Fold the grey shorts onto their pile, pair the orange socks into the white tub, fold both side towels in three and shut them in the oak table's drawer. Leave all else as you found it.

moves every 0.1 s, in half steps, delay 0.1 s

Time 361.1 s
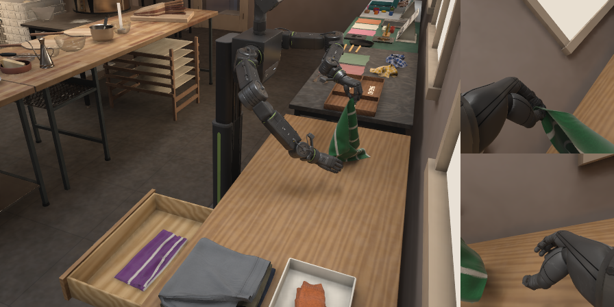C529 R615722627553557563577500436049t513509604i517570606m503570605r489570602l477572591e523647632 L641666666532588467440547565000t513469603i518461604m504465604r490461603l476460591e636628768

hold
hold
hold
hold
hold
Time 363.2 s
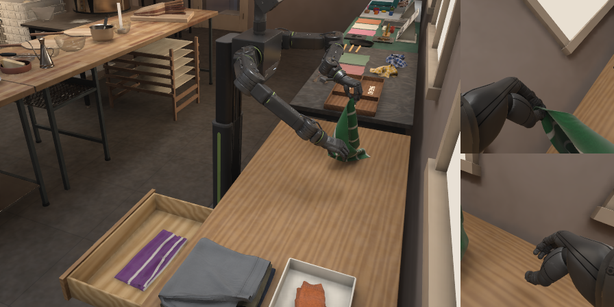C529 R613703613533590530591478465034t512516604i517563605m503563605r489564602l477566591e519631631 L641666666532588467440547565000t513469603i518461604m504465604r490461603l476460591e636628768

R495452475460482506500e499468503
R495452475460482506500e497474502
R495452475460482508500e492480503
R496454476461484507500e494486502
R496466483472488505500e498490501
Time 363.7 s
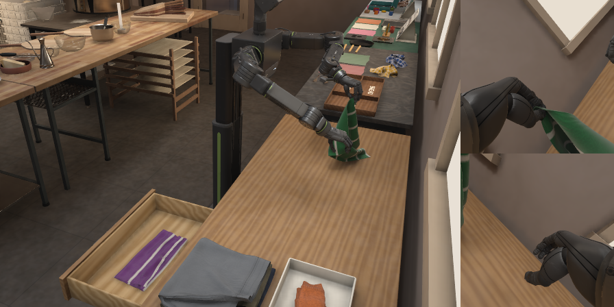C529 R612693606525597506596476485035t512516605i517563605m503563605r489564602l477566591e517624632 L641666666532588467440547565000t513469603i518461604m504465604r490461603l476460591e636628768

hold
hold
hold
hold
hold
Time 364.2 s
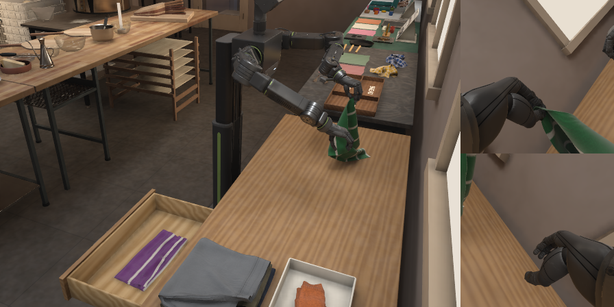C529 R612690604524597498597476492035t512516605i517563605m503563605r489564602l477566591e516623632 L641666666532588467440547565000t513469603i518461604m504465604r490461603l476460591e636628768

R499498506
R498496508
hold
R499496506
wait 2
R498502504 L499502503
R498512504e502520499 L499514503e499514498
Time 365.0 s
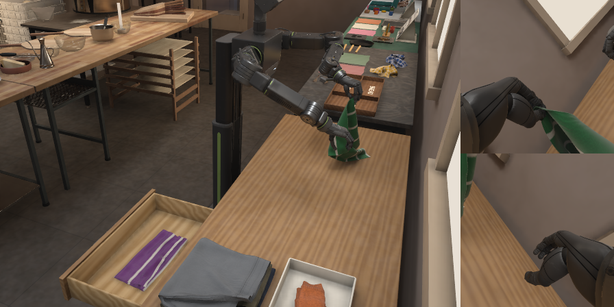C529 R612690604524597498597476491035t512516605i517563605m503563605r489564602l477566591e516622632 L641666666532588467440547565000t513469603i518461604m504465604r490461603l476460591e636628768

R498530504e502536499 L498532504e499532498
R498546504e504552499 L498548504e499548498
R499560503e506560498 L499560503e499560498
R499558503e506560498 L499558503e499560498
R499554503e504558499 L499556503e499556498
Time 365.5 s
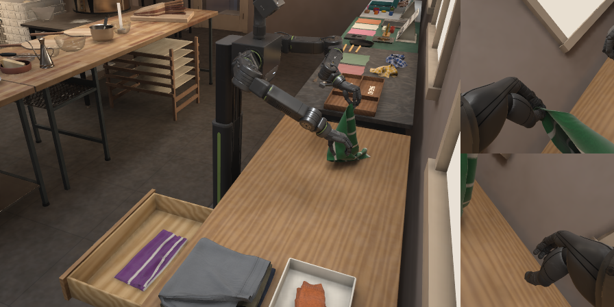C529 R612698604524597498597476491035t512516605i517563605m503563605r489564602l477566591e516630632 L641673666532588467440547565000t513469603i518461604m504465604r490461603l476460591e636635768

R498548504e503556501 L498550504e499554498
R498550504e503556501 L498550504e499556498
R498552504e504558499 L498552504e499558498
R498548504e503556501 L499550503e499554498
R498536504e500546500 L499538503e500544500
